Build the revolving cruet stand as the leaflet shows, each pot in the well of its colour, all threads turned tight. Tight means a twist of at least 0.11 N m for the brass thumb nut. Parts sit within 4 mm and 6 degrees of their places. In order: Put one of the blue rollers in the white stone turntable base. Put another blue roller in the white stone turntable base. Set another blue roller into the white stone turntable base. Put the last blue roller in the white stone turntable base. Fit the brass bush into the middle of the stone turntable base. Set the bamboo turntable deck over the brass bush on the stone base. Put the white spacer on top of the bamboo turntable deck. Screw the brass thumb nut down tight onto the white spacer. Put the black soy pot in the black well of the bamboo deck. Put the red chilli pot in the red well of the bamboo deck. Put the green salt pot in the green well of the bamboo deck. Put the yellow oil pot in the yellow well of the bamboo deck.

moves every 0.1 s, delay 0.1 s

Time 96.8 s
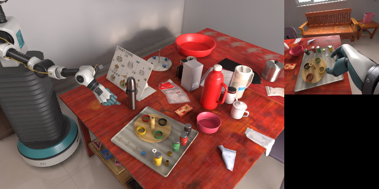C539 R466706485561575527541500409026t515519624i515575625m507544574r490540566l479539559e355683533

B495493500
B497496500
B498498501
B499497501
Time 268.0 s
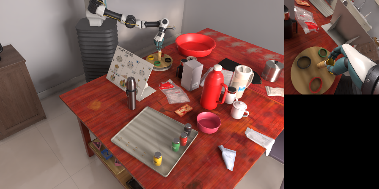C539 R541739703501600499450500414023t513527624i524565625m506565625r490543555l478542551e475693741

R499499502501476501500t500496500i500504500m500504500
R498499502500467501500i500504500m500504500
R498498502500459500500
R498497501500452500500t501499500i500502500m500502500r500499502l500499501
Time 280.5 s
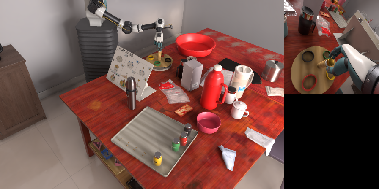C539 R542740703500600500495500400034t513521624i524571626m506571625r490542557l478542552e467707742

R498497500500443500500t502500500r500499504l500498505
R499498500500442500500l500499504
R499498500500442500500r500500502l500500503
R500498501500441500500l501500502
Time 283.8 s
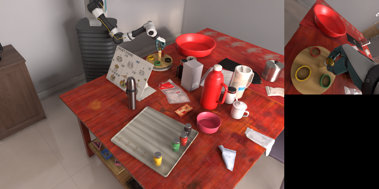C539 R541740703500600500594500533023t515527624i525565625m506565625r490541562l479540556e449720712

R499498502500559500500
R499498501500559500500r500500497l500501498
R499498501499559500500
R500498501499560500500
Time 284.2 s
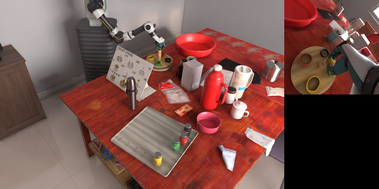C539 R541740703500600501584500446023t515527624i525565625m506565625r491541558l479541553e450725733

R500498502499559501500i498493498r499501498l500501498
R500498501500559501500
R500498501499557501500
R500498501499555500500r500502499
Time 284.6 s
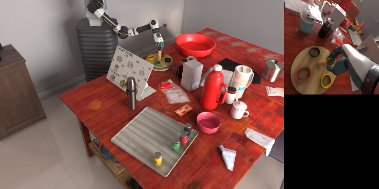C539 R541740703501600501529500404023t514526624i524564625m506564625r490541556l478542551e457719741

R500498502499550500500
R500498501500543500500
R500498501501536501500
R499498501501528501500
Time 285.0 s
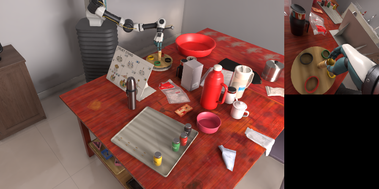C539 R542740703501600499462500408023t512527624i524564625m506565625r490543556l478542551e472699742

R498498501501516501500t506513497
hold
hold
hold
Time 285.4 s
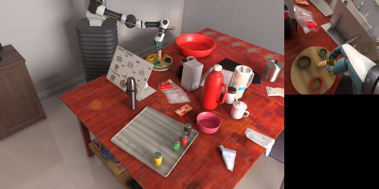C539 R541740703501600499449500414023t513527624i524564625m506565625r490543556l478542551e475692741

R499498501t503507499i499497499m500496499
R499498501500498501500t500501500i500499500m500499500
R499498501500488501500t500498500i500502500m500502500
R499498502500476500500t500496500i500504500m500504500
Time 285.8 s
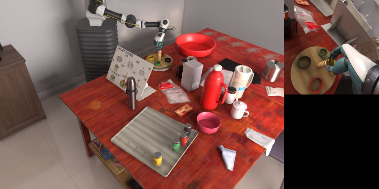C539 R542740703500600499450499413025t513526625i524565626m506566625r490543556l478542551e475692741

R498499502501468501500t501495500i500507500m500506500r500499502l500499501
R498498502500461501500r500498504
R498498501500453500500t501499500i500503500r500499503l501498505
R498498501500447500500r500499506l501499504
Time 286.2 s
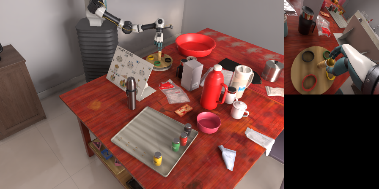C539 R542740703500600500494500400036t514521625i524572626m506572626r490541558l478541552e467707742

R498498500500443500500
R499497500500442500500r500500504l500500502
R499498500500440500500r500500502
R500498501500440500500r500500502l500500502
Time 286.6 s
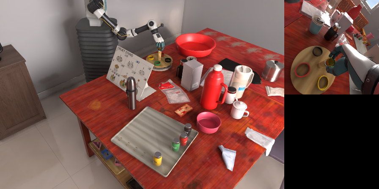C539 R541740703500600500565500424036t514521624i524572625m506572626r490541564l478540557e454722739

R499498501500440500500
R499498501500441500500l500500502
R500497501500441500500r500499501
R500498501501441500500
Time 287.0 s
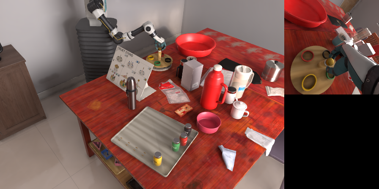C539 R541741703500600499600500495036t514521624i524572625m506572626r490541565l478539559e448725725

R499497501501441500500
R499497501501442500500
R499497501501443501500
R499497501501450501500
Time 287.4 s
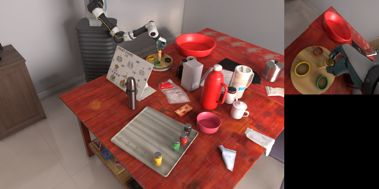C539 R542741703500600499573501568036t514521624i524572625m506572626r490540566l478539559e452716711

R499497501501459500500
R499498501500465500500
R498497501500473500500
R498497502500485500500
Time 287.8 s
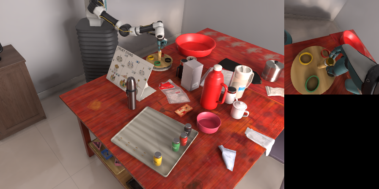C539 R542741703500600499527501596036t514521624i524572625m506572626r490540566l478539559e465700710

hold
hold
hold
Rt501506500i500495500m500494500
